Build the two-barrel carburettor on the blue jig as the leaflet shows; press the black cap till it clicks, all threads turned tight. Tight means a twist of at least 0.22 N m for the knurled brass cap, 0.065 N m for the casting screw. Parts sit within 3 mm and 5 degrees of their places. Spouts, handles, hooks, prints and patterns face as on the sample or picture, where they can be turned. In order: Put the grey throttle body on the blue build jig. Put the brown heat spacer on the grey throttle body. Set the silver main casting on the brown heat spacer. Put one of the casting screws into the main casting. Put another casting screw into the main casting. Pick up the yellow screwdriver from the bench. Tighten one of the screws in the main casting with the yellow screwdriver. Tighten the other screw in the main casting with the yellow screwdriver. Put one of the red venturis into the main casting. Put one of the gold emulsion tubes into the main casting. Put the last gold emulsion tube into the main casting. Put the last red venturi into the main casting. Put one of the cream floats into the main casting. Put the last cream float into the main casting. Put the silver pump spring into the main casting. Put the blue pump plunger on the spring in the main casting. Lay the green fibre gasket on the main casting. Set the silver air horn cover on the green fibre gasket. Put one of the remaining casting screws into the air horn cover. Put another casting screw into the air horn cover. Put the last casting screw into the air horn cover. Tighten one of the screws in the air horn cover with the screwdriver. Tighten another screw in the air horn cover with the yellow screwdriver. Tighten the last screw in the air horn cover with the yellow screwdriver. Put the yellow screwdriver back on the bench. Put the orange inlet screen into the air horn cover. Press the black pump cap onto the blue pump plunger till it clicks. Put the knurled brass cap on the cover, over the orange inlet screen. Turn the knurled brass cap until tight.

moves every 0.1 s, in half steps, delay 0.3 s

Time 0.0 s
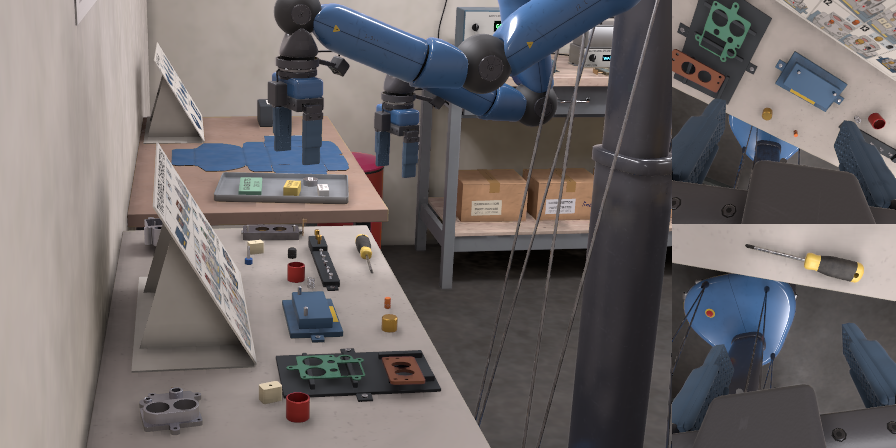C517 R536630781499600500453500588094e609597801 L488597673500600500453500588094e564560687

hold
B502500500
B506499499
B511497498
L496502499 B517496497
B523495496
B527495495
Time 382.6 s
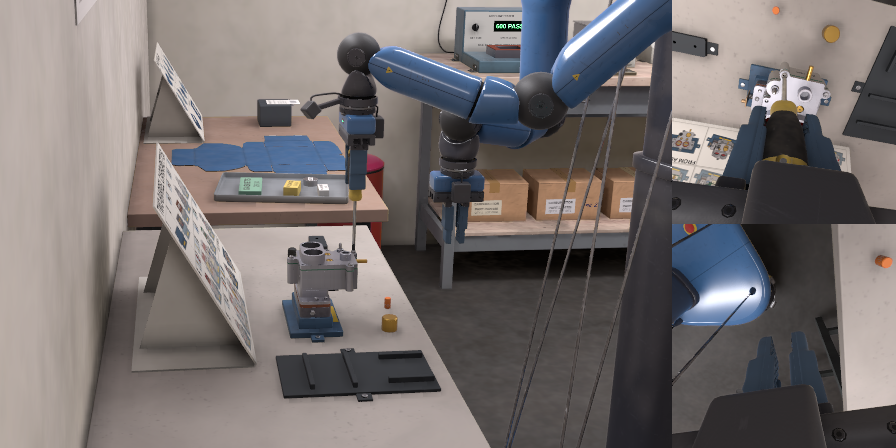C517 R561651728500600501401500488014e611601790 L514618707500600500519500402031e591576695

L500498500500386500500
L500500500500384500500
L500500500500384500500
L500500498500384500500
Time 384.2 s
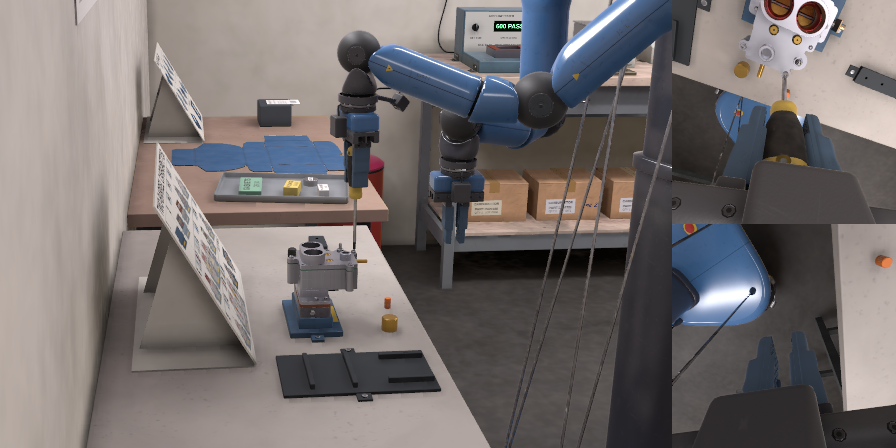C517 R561651728500600501401500488014e611601790 L514618707501600500449501586031e591576695

L500498500500386502500
L501500502500404500500
L501500502500428500500
L500502500500460500500
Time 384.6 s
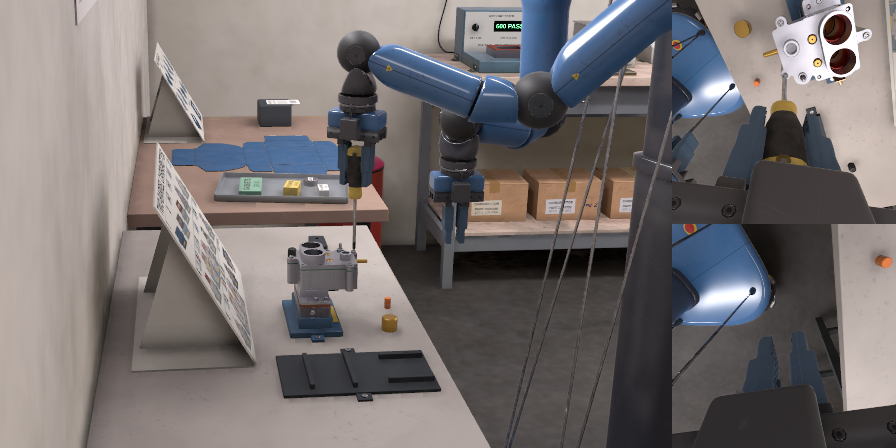C517 R561651728500600501401500488014e611601790 L514618707500600500403500526031e591576695

L500506500
L500506500
L502506500
hold
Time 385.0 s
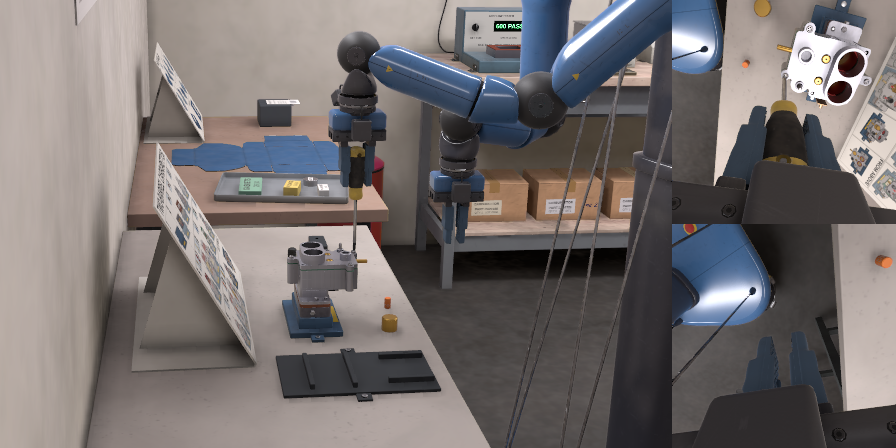C517 R561651728500600501401500488014e611601790 L514618707500600500402500482031e591576695

hold
L500500500500550500500
L500500500500600500500
L500500498500616500500
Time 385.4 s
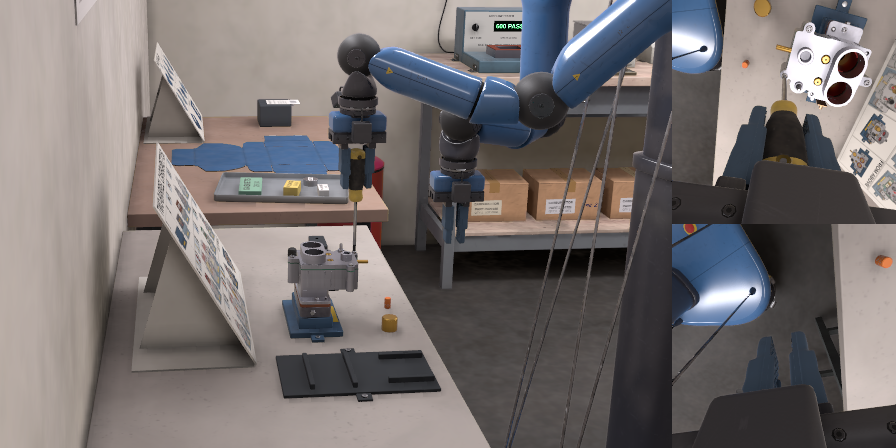C517 R562651728500600501401500488014e611601790 L514619707500600500402500482031e591576695

L500502498500616500500
L500502498500618500500
L500502500500618500500
L500500500500618500500
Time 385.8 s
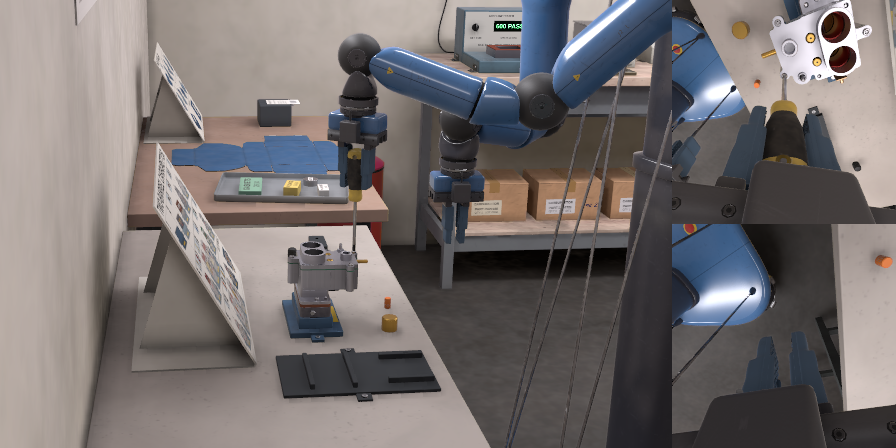C517 R561651728500600501401500488014e611601790 L514619707500600500419500559031e591576695

L500500500498618500500
L500500500498618500500
L500502498500616500500
L500502498500616500500
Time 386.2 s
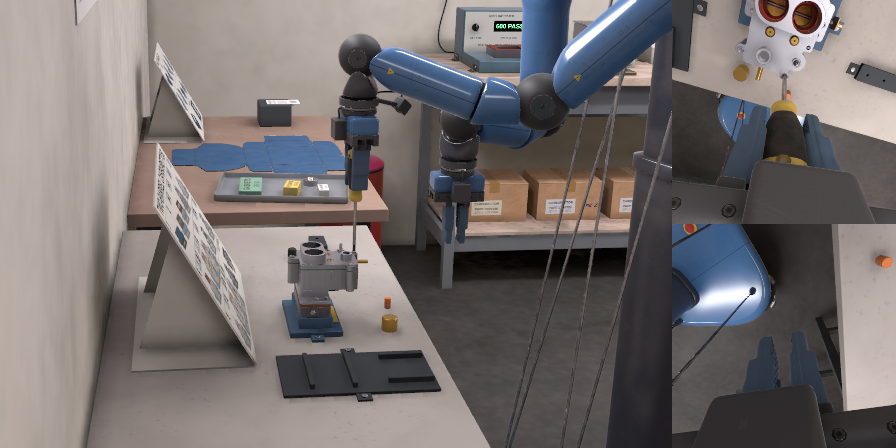C517 R561651728500600501401500488014e611601790 L514619707500600500485500599031e591577695

L500502500498618500500
L498500500498618500500
L498500500500618500500
L500500500500618500500
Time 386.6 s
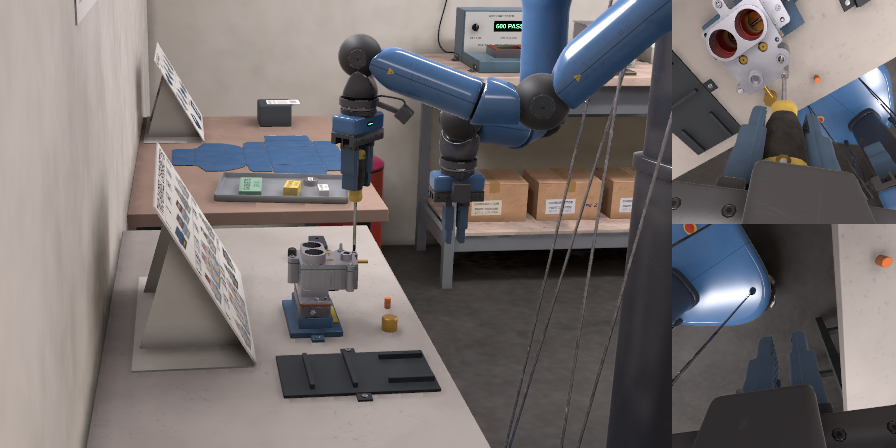C517 R562651728500600501401500488014e611601790 L514619707500600500575500566031e591576695

L500502500500618500500
L500502500500618500500
L500500500500618500500
L500500500500618500500
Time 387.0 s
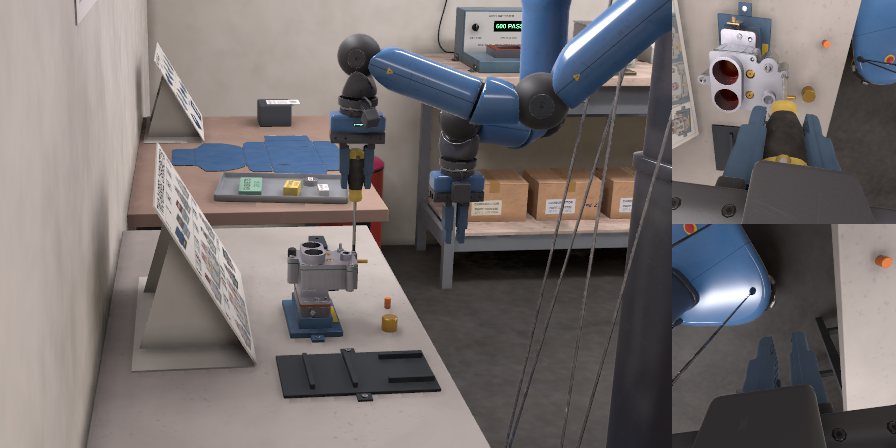C517 R561651728500600501401500488014e611601790 L514619707500600500598500482031e591576695

L500502500500614500500
L500502500500600500500
L500500500500578500500
L500500500500546500500
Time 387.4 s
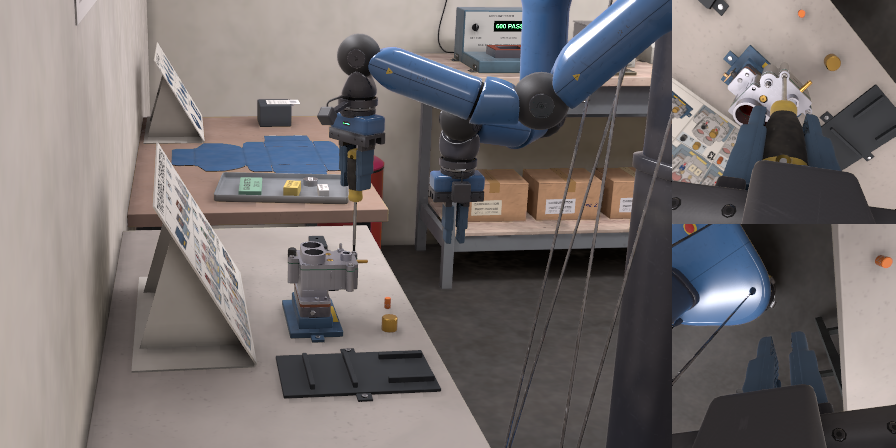C517 R561651728500600501401500488014e611601790 L514619707500600500548500413031e591576695

hold
hold
hold
L500494500500490500500
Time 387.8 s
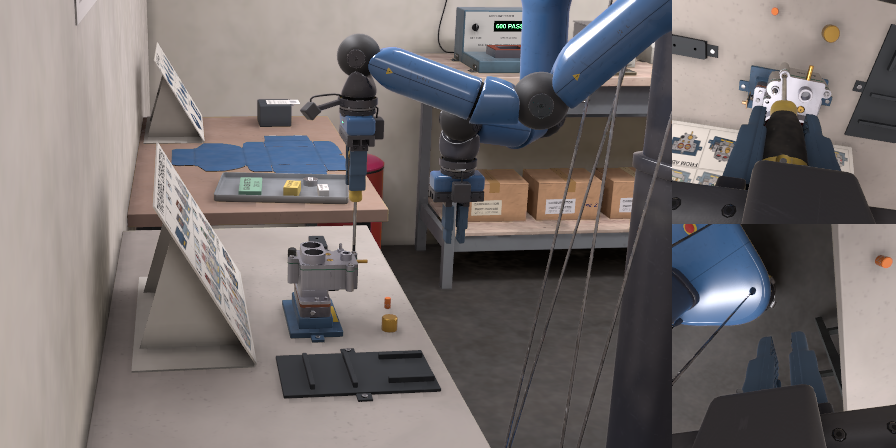C517 R561651728500600501401500488014e611601790 L514619707500600500513500401031e591576695

L500490500500474500500
L502492500500438500500
L502496500500402500500
L502498500500386500500
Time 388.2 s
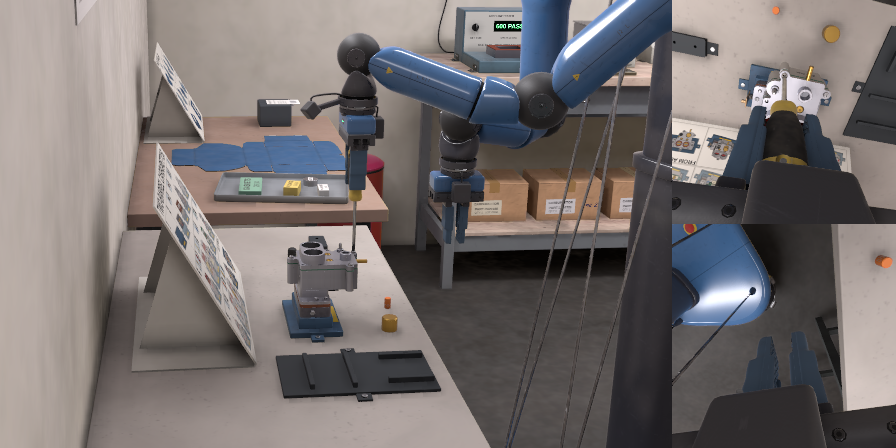C517 R561651728500600501401500488014e611601790 L514618707500600500522500402031e591576695

L500498500500384500500
L500500500500384500500
L500500500500384500500
L500500498500384500500
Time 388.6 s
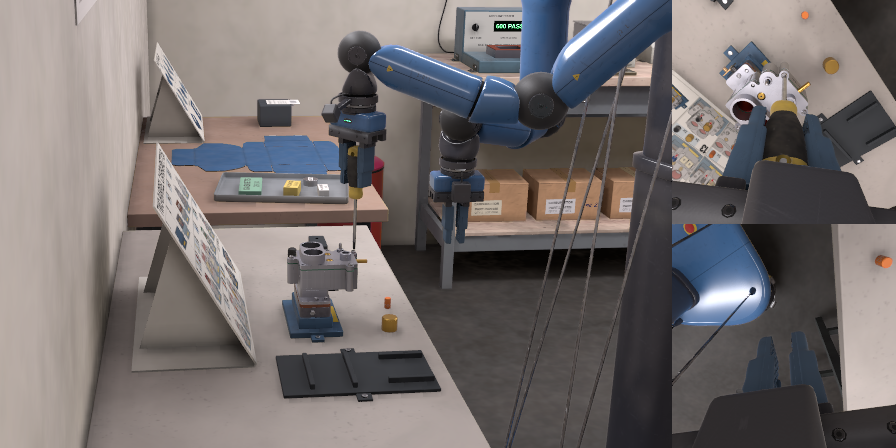C517 R561651728500600501401500488014e611601790 L514618707500600500585500448031e591576695

L500498498500384500500
L502498500500384500500
L502498500500384500500
L502500500500384500500
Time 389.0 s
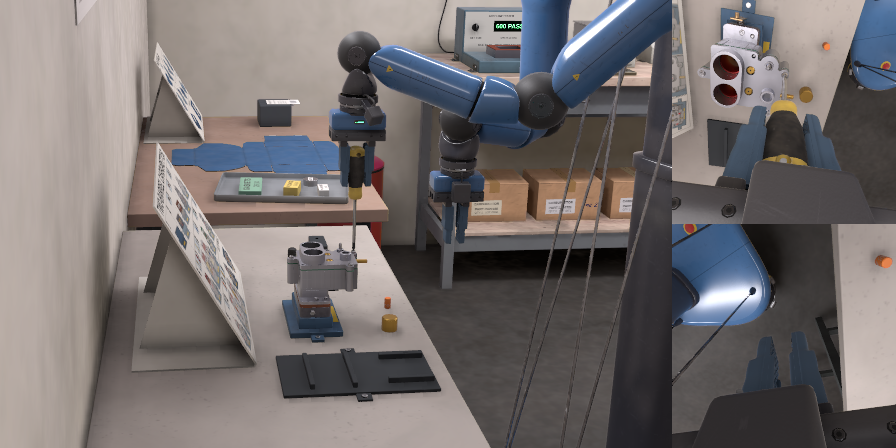C517 R561651728500600501401500488014e611601790 L514618707500600500594500533031e591576695

L500500500500384500500
L500500500500384500500
L500498500500384500500
L502498500502384500500
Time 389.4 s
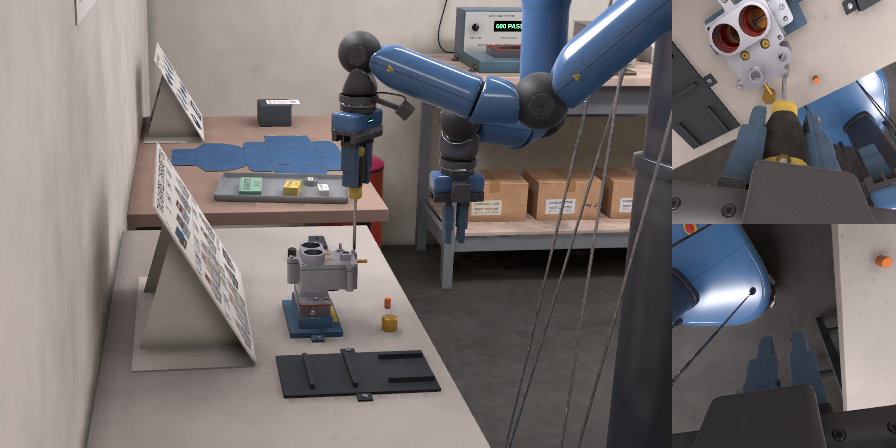C517 R561651728500600501401500488014e611601790 L514618707500600500534500594031e591576695

L502498500502384500500
L500500500500384500500
L500498500500384500500
L500498502500384500500
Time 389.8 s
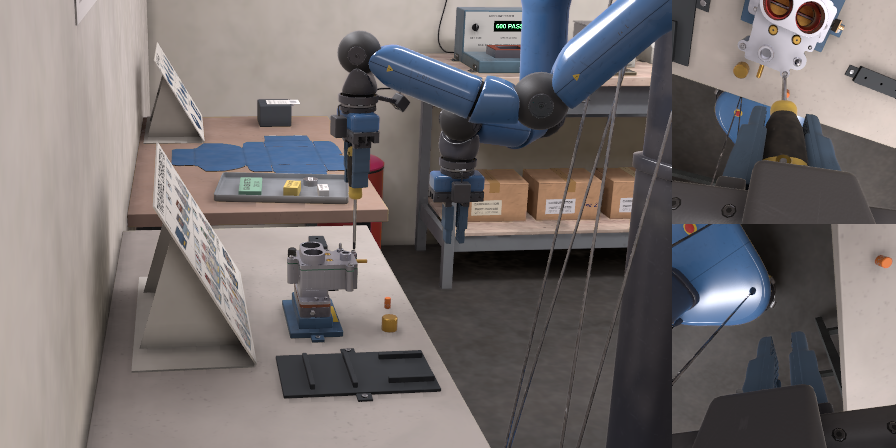C517 R561651728500600501401500488014e611601790 L514618707500600500459500591031e591576695

L500500502500386500500
L500500500500404500500
L502500500500428500500
L502502500500460500500
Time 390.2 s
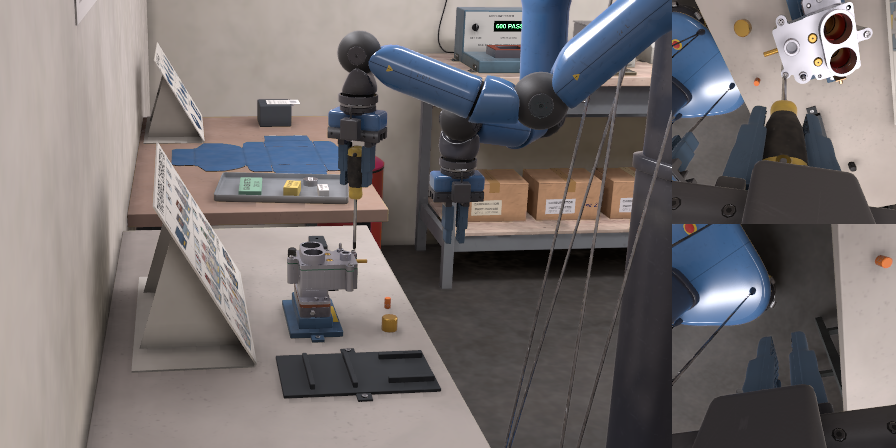C517 R561651728500600501401500488014e611601790 L514618707500600500404500526031e591576695

L500506500
L500506500500498500500
L502506500
hold
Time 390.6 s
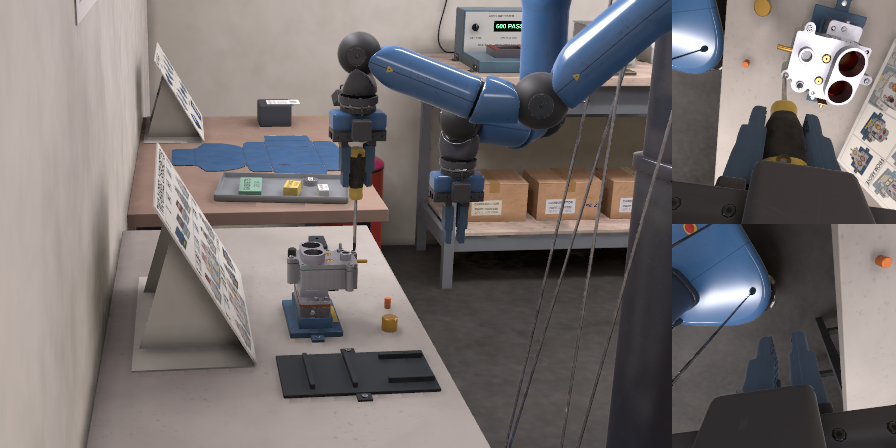C517 R561651728500600501401500488014e611601790 L514619707500600500402500482031e591576695

hold
hold
L500500500500550500500
L500500500500600500500
L500500500500616500500
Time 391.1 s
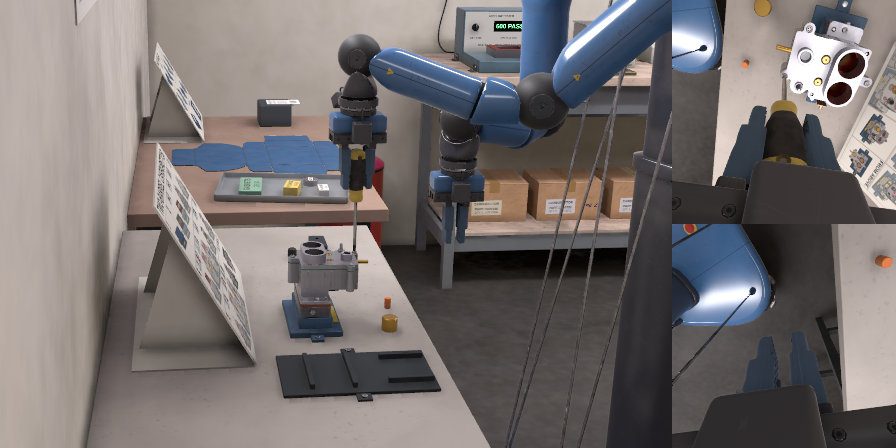C517 R561651728500600501401500488014e611601790 L514619707500600500402500482031e591576695

L500500498500618500500
L500500498500618500500
L500500498500618500500
L500502500498618500500
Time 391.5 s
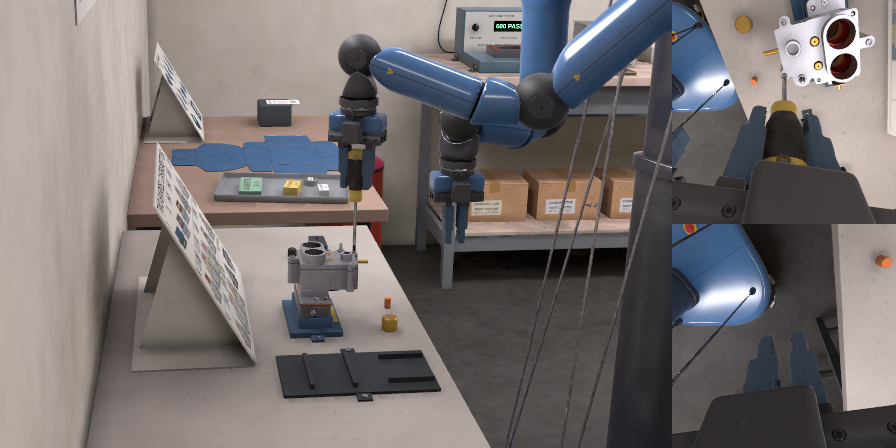C517 R561651728500600501401500488014e611601790 L514619707500600500413500550031e592577695

L500502500498616500500
L500500500498616500500
L500500498500618500500
L500502498500618500500
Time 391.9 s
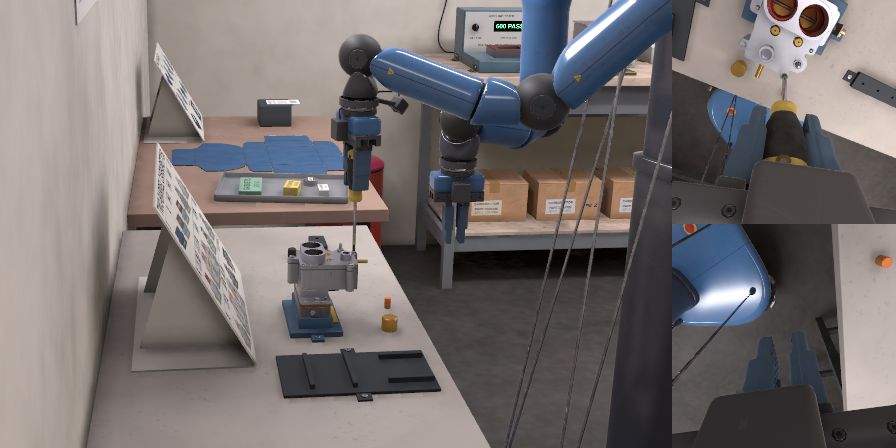C517 R561651728500600501401500488014e611601790 L514619707500600500485500599031e591577695

L500502500498618500500
L500500500498618500500
L498500500500618500500
L498500500500618500500
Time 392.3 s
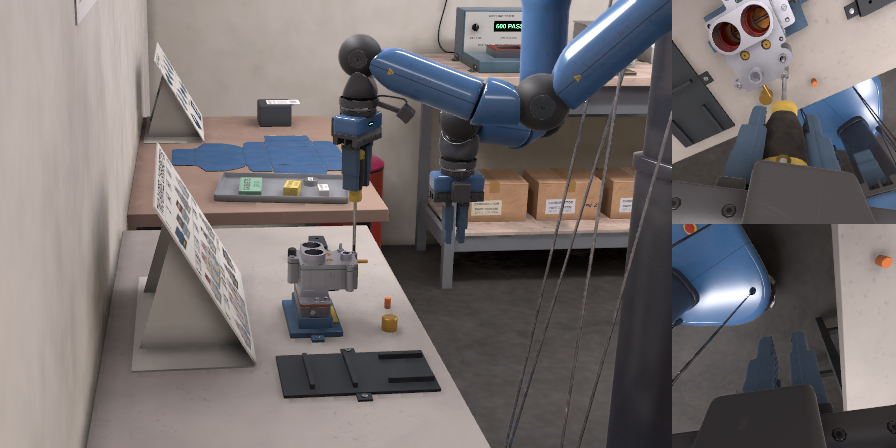C517 R561651728500600501401500488014e611601790 L514619707500600500567500574031e591577695

L500500500500618500500
L500502500500618500500
L500502500500618500500
L500500500500618502500
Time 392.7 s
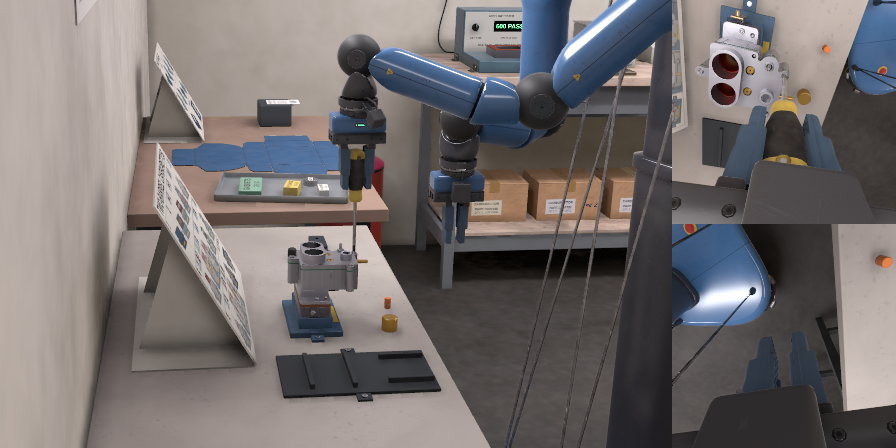C517 R561651728500600501401500488014e611601790 L514619707500600500600500493031e591576695

L500500500500614502500
L500502500500600500500
L500502500500578500500
L500500500500544500500
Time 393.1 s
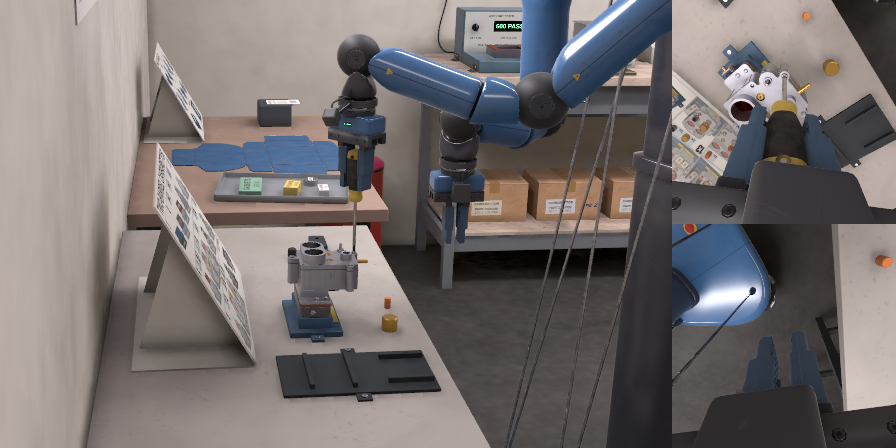C517 R561651728500600501401500488014e611601790 L514619707500600500557500418031e591576695

L500500500500516500500
hold
hold
L500494500500490500500
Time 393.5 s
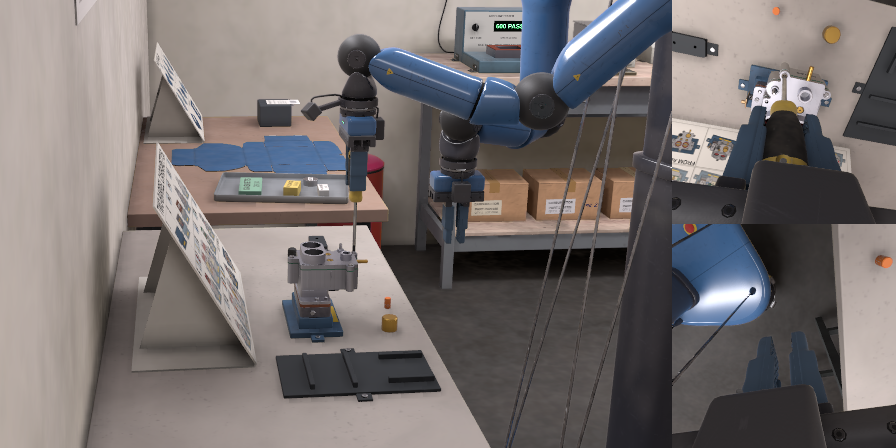C517 R561651728500600501401500488014e611601790 L514619707500600500513500401031e591576695

L500490500500474500500
L500492500500438500500
L500496500500402500500
L502498500500386500500
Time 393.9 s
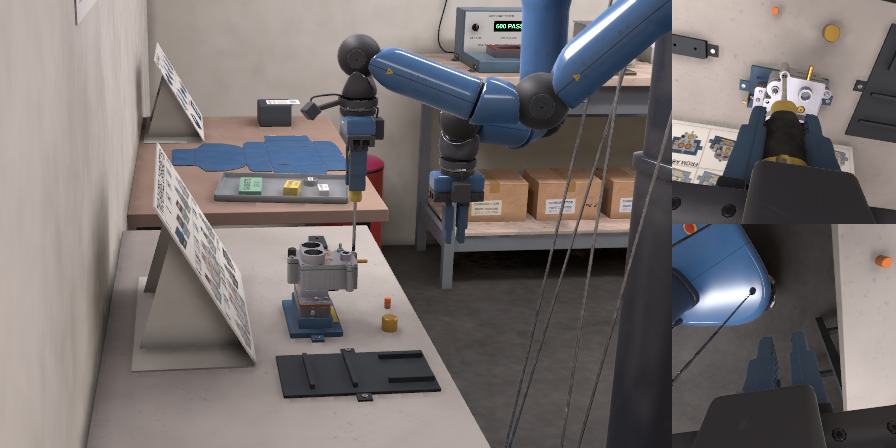C517 R561651728500600501401500488014e611601790 L514619707500600500518500402031e591576695

L502500500500384500500
L502500500500384498500
L500498500500384498500
L500498498500384500500
